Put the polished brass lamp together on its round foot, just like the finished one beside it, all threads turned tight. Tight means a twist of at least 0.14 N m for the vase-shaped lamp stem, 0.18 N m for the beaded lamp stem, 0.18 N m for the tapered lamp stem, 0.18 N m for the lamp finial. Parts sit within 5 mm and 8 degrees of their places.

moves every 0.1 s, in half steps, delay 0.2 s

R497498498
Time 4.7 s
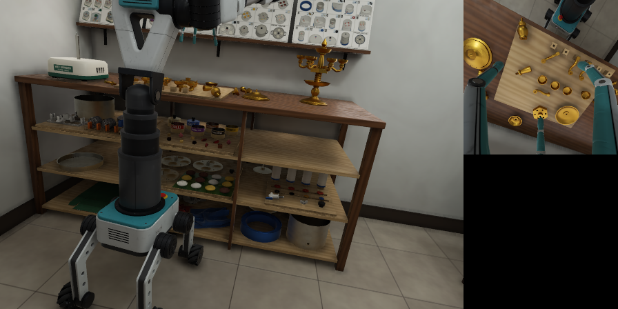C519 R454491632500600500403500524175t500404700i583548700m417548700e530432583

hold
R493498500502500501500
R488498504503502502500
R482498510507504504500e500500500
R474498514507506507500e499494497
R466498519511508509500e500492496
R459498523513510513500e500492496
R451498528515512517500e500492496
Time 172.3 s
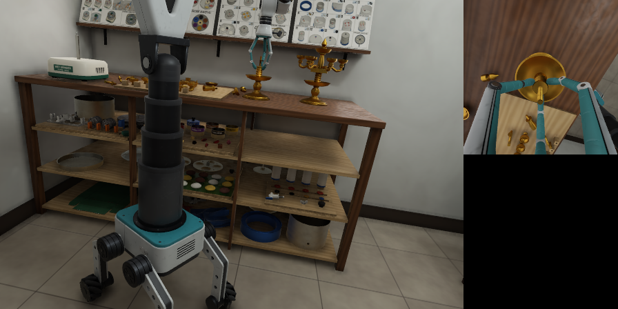C519 R535513641500600500460500408029t500479700i518510700m482511700e549390567

R498498496500568500500t500512496i486493495m514491495
R498498499500568500500t500524492i474486488m527483488
R498498499500568500500i473485488m527483488
R498496499500568500500m526482488e484492518
R497496498501568498500i473487489m525481488
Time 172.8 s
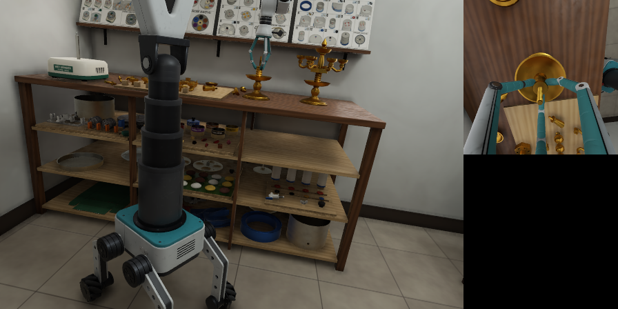C519 R536513641500600500417500445024t500482699i516508699m485512699e544385569

R498496499501568498500i473488489
R498496499500568500500m524480489
R498496499502568501500
R498496499502568501500
R498496499501568498500t500522492i470488487m526479487
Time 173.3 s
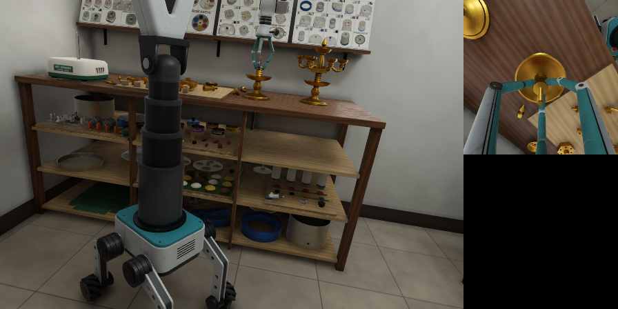C519 R535513641500600500400500494024t500482699i516507699m485512699e539381572

R498496499500568500500t500520493i472489489m524480489e480492523
R498496499500568500500t500523491i469487486m527477486
R500496500500570500500t500526490i465485484m531476484
R500496500500570500500t500529488i462483481m535474481
R500494500501568498500i462483482
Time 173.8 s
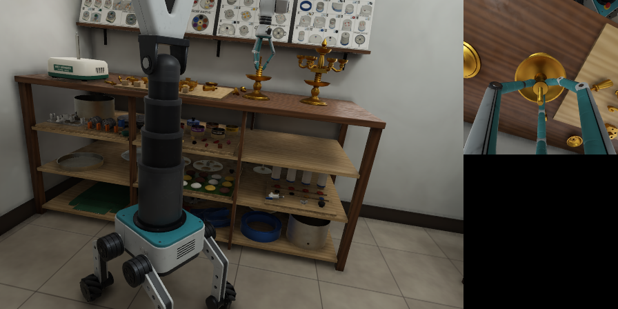C519 R535514641500600500410500544024t500482698i515508699m484512699e533377576

R500494500501568498500i462484482
R500494500500568500500t500528489m534473482e477496521
R500494500500566500500
R503494499500556500500
R503494499501542498500
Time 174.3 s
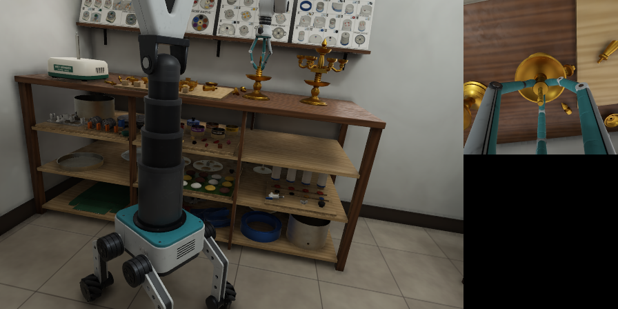C519 R535514641500600500440500580023t500482698i515508699m484512699e527373579

R503494499500526500500
hold
Ri462485482m534473482
hold
hold
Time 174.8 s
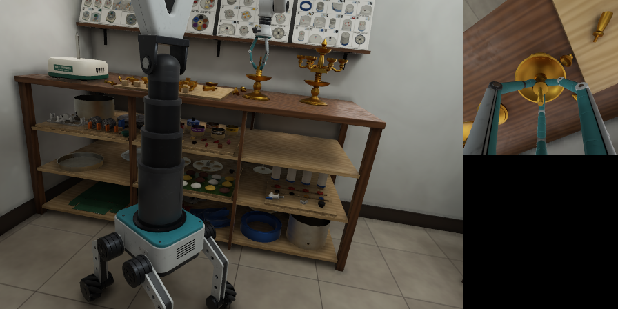C519 R535514641500600500463500593023t500482698i515508699m485512699e524372581

R499498497500500500500
hold
Ri461486482m533473482
hold
R499498497500500500500
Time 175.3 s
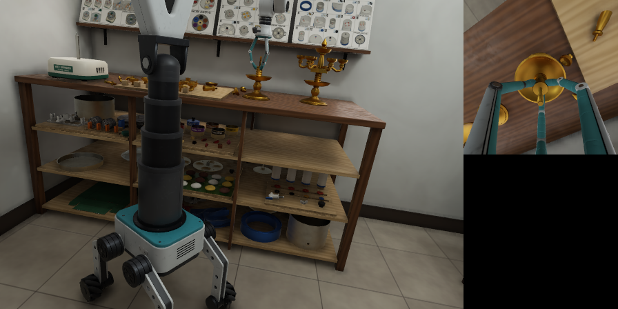C519 R535514641500600501463499593023t500482698i514508699m484512699e524372581

hold
hold
hold
R503496499498494499500t500520493i474489489m526481489
R504494500498490499500t500506499i492497498m508494498
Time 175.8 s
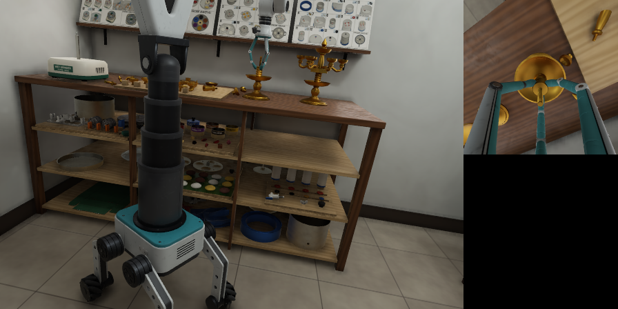C519 R535514641500600501464499593023t500482698i513509698m483511699e524372581

R504494500498482499500t500499500i501500500m499500500
R503496499500470500500t500499500i501501500m499501500
R503496499500434500500t500499499i501501499m498501499
R499496497500398500500t500499499i500501499m498501500
R499496497498372499500t500494500i506503500m495503500
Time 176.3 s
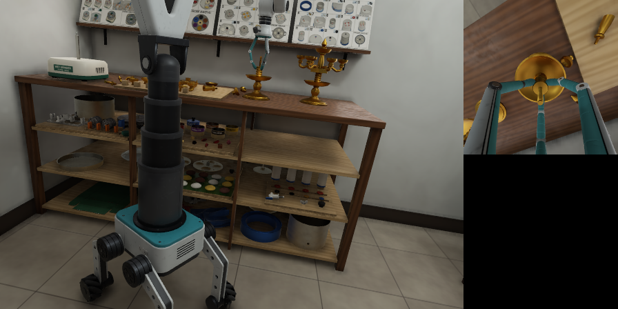C519 R535513642500600501447500585029t500479699i517511699m482512699e526373580

R499496497498362499500t500491500i509504500m494503500e564544474
R499498497501360498500t500492501i509504500m495502500
R499498497500360500500t500497501i504501500
R498498496500362500500
R498498496499362497500
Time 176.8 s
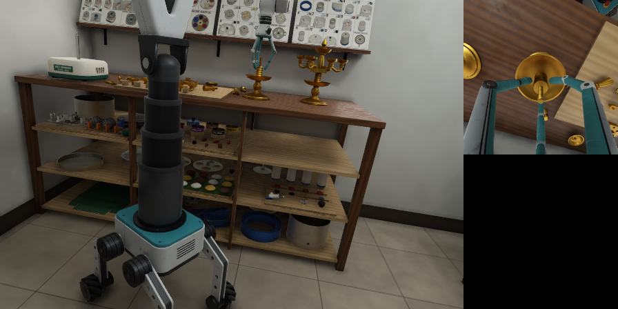C519 R535513642500600501401500511047t500470699i526516699m475515699e539380572

R498498499501362498500
R499498497499360497500e546556484
R499496497498360499500
R497498498498362499500
R498496499500362500500
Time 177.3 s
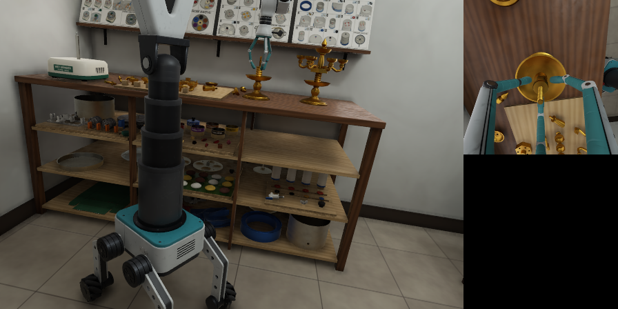C519 R535513641500600500442501419046t500470700i526515699m475515699e549390567

R497498498501362498500
R499496497501360498500
R498498496500368500500
R498498499500408500500
R498498499500454500500
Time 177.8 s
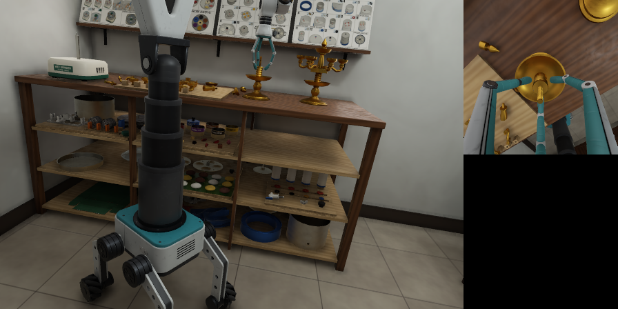C519 R535513641500600501542500409046t500470700i526515699m475515699e555398563

hold
hold
hold
hold
hold
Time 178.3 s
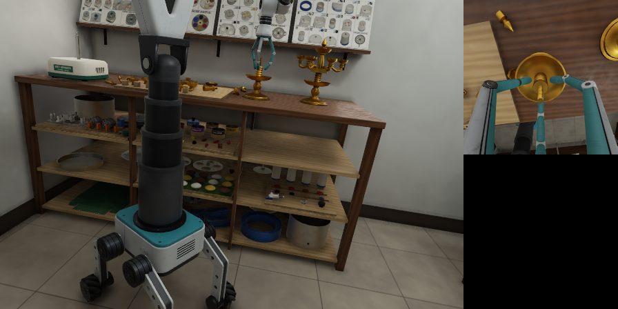C519 R535513641500600501567500426046t500470700i526515699m475515699e556400562

R497498498
Re503514509
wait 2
R498500499
hold
R498498499
Rt500505500i496498500m504498500
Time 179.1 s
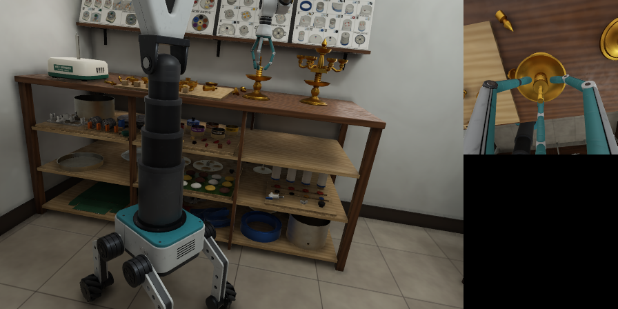C519 R535513642500600501567500426046t500470700i526515699m475515699e556401562

R498496499500504500500
R498498499500512500500t500505500m504498500
R498498499500524500500t500505500i496498500m504498500
R497498498500536500500t500505500m503498500
R497496498500552500500t500505500i497498500m503498500
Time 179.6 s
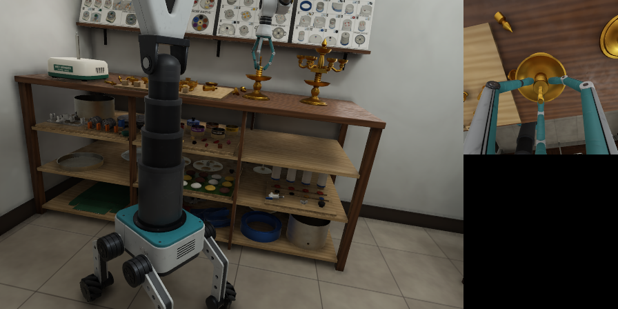C519 R535513642500600500562500422035t500477700i522512699m480512699e556400563

R497496498500566500500t500505500i497498500m503498500
R499498497500578500500t500501500i497498501m503498501
R499498497500586500500i500501500m504498500e486486517
R499498497500590500500t500512496i487494496m512493496
R499498497500592500500t500525491i473486489m525485489
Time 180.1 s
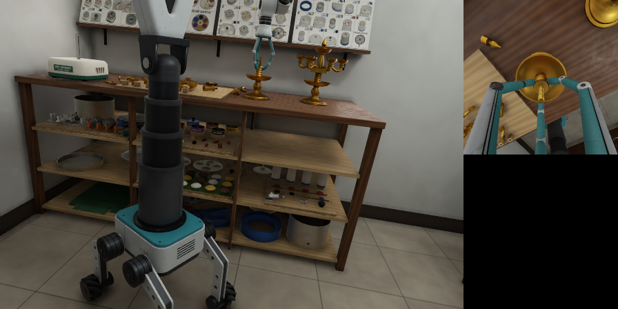C519 R535513641500600500510500401029t500479700i520510700m483510700e553396564

R501498498500592500500t500534486i463479482m535479482
R499496497500592500500t500532487i464478482m534479482
R500496496500592500500i465478482e481484519
R500496496500592500500t500530488
R500496496500592500500i465478482
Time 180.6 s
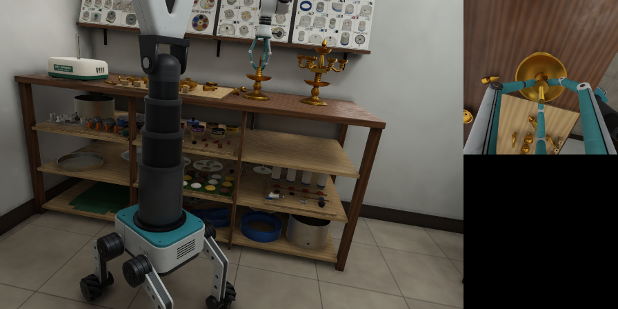C519 R535514642500600500450500414024t500482699i517510699m486509699e548390567

R500494496500592500500
R499494494500592500500
R499494494500592500500
R500494493500592500500m530477483e474482522
R500494493502582501500i462483482m529474483
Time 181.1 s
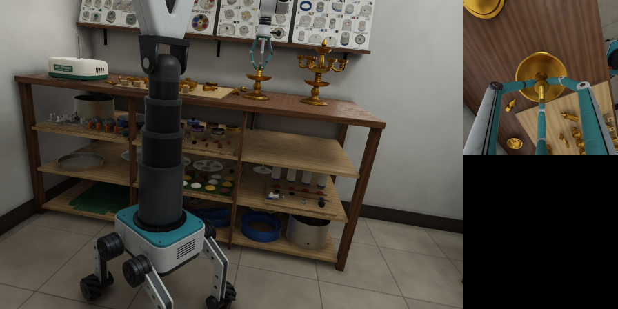C519 R535514642500600500406500466024t500482699i519507699m488512698e542383571

R498494492502562501500i460486482m526472483
R498494492500544500500i460488483m524470484
R498496496500484500500
Ri459489482m524469483
hold
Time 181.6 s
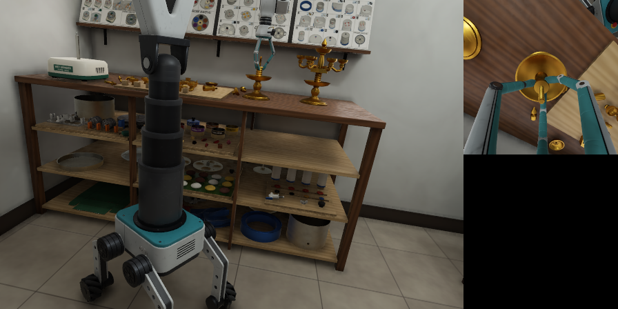C519 R535514642500600500400500500023t500482699i519506699m488512698e538380573

hold
Rt501529489i462486483m528469483
R498496499500510500500
R498496499500526500500
R498496499500534500500t501529489m527469482
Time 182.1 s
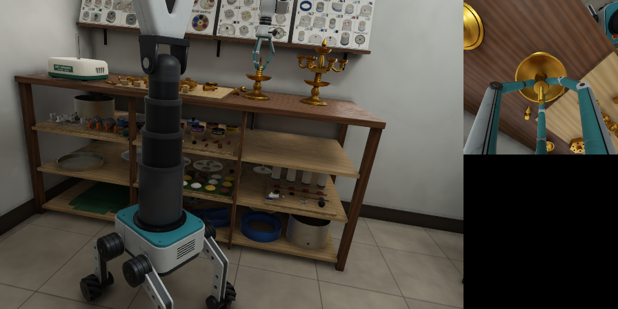C519 R535514642500600500400500496023t500483699i518507698m487511698e539381572

R498496499500526500500
Rt501529489i460488483m526468483
Rt501529489i460489483m525467483
hold
hold
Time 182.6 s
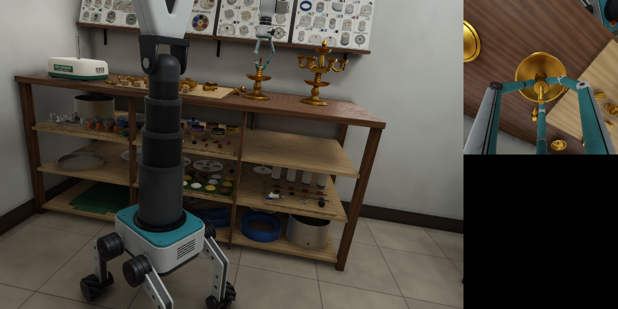C519 R535514642500600500400500509023t500483699i518507698m487511698e538380574

Ri459490482m525466482
hold
hold
R498494499
Rt501529489i459490482m525465482
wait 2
Rt501516495i477493492m515481492
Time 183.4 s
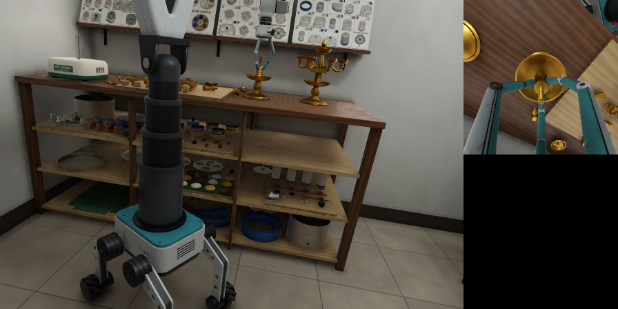C519 R535514642500600500400500509023t500482699i518507698m486510698e538380574

Rt500502500i498499500m502499500
Rt500499500i501500500m500501500
Rt500499500i500501500m499501500
R498494496t500498499i500502499m498501499
Rt500498499i500502499m498501499
Rt500492500i506506500m491504500
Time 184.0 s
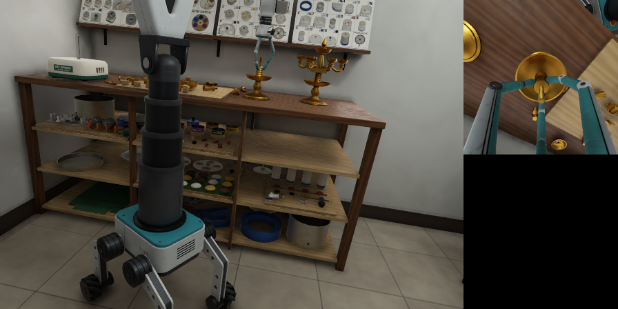C519 R535513642500600500400500509029t500480699i521508699m485511699e538380574

Rt500484500i512510500m485507500
Rt500481501i515511501m483508501
Rt500482501i515510501m483508501
Rt500484501i514509501m485508501
Rt500486500i512508500m486508500
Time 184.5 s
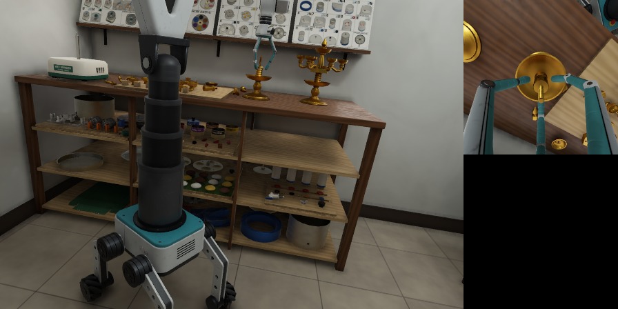C519 R535513642500600500400500510070t500458699i537521700m465520699e538379573

Rm491505500
hold
Ri501500500
hold
R498496499
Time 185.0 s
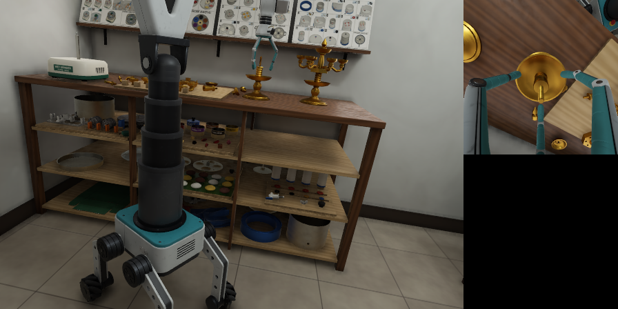C519 R535513642500600500400500510098t500444699i548528700m452528700e538380573

R498490499
R498480499
R499468497
R499456497
R499444497
R499430497
R498418496e494480472
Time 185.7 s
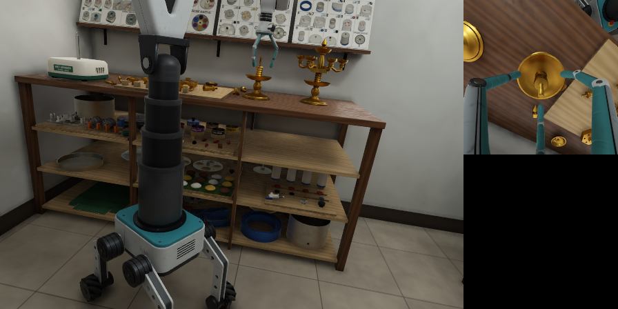C519 R535506642500600500400500510098t500444699i548528700m452528700e536376570

R497412498e495478471
R499414497e494480472
R498428499e495486482
hold
R498482499
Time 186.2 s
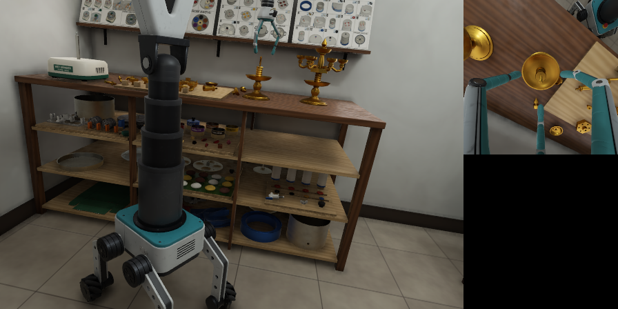C519 R535490642500600500400500510098t500444699i548528700m452528700e534370562

hold
hold
hold
hold
hold
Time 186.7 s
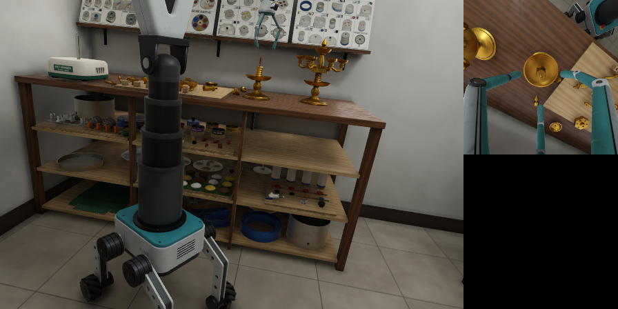C519 R535487642500600500400500510098t500444699i548528700m452528700e534369562

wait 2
B503502500
B512508500
B526517499
B537524499
R485492493 B543528499
B542528499
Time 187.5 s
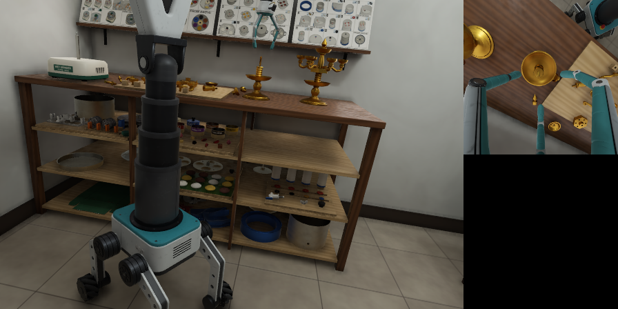C519 R526488644499600500400499510098t500444699i548528700m452528700e523369562

B535523499
B522514500
hold
hold
hold
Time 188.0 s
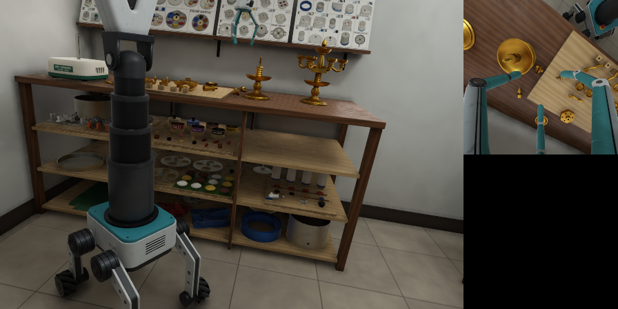C519 R506486643501600500401501510098t500444699i548528700m452528700e505370565

hold
hold
hold
hold
hold
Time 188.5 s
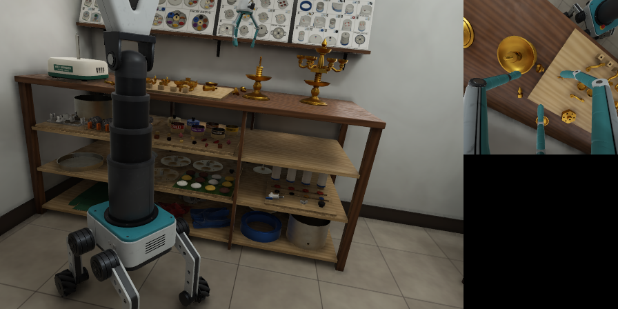C519 R508487645500600500401500510098t500444699i548528700m452528700e506369565

hold
hold
R482490510
R460486525500496500500
R429506547501492498500
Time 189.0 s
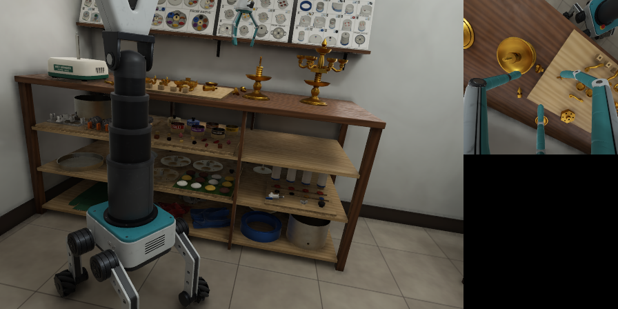C519 R508487644500600500400500510098t500444699i548528700m452528700e505369565

R407536564503488499500
R393562574503484499500
R388570578503480499500
R386572577504476500500
R385570579506474499500
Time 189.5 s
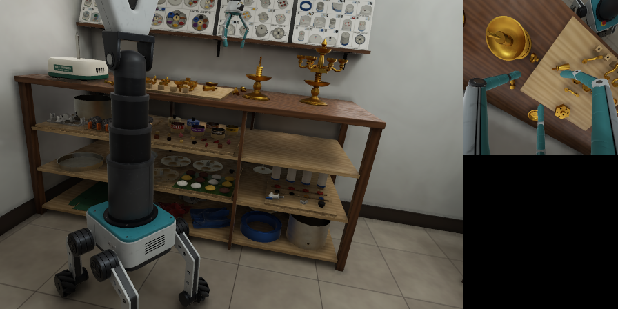C519 R491493657501600501400501502098t500444699i548528700m452528700e499373582

R385570576506474499500
R386568577506474499500
R385570576506474499500e459586597
R388568575506474499500e455592592
R388570575504476500500e445596589
